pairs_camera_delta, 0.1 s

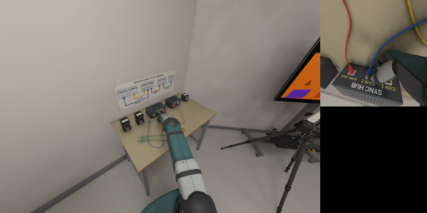R 0 89 1191, -6 -57 82, -14 82 56, 1, tips 15 35 124, 16 59 125, 7 45 63. Base. Head -20 37. Camera 822, 0 -80 -60

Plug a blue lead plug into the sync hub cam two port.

position x=-1 y=-1 z=+1 grip=-1 thumb thumb_x=+0 thumb_y=+10 thumb_z=-3 index index_x=+2 index_y=-10 index_z=-4 middle middle_x=+0 middle_y=+0 middle_z=+0 | base forward=+0 left=+0 turn_left=+0.0 | head pan=-0.1 tilt=+0.0
